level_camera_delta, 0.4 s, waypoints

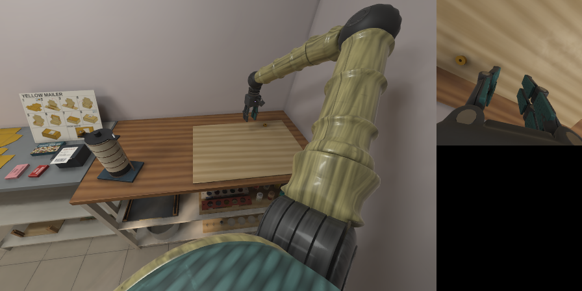R 199 552 855, -1 100 0, -94 -1 -33, 46. Base. Head -44 43. Camera 677, 0 68 73, 100 0 0

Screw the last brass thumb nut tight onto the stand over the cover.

R633561563500465500503 B500500500
